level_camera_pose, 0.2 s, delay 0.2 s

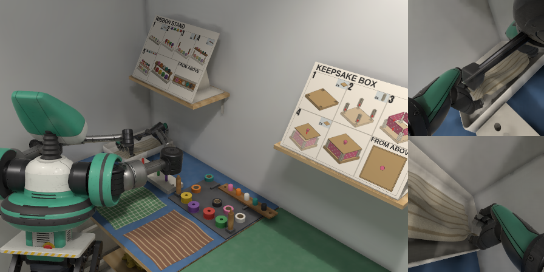R -212 1122 2060, 22 89 39, -28 -33 90, 27, tips 15 26 125, 21 68 125, 4 67 125, -12 68 122, -28 70 109. L -357 1117 1928, 3 96 28, 41 24 -88, 27, tips 15 -26 124, 21 -68 125, 4 -67 125, -13 -68 122, -28 -69 109. Base. Camera 1165, 0 47 88, 100 -1 0
R447781765522589539472467590027t500500500i500500500m500500500r500500500l500500500 L411779732503596528541524412027t500500500i500500500m500500500r500500500l500500500 B500500500

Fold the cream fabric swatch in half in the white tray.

R447777764522589539472467590027t500500499i500499500 L411775732503596528541524412027m500499500
